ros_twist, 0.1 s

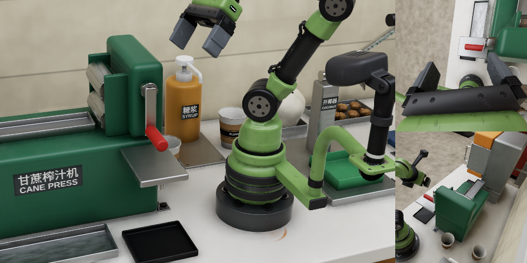R 162 4 1277, 61 27 -75, 28 -95 -12, 94. Camera 620 1112 1662, -35 -83 -43, -93 37 4

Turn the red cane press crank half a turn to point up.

twist: {linear: {x: -0.001, y: 0.030, z: -0.048}, angular: {x: -0.49, y: 0.08, z: 0.50}}
gripper: {position: 0.094}
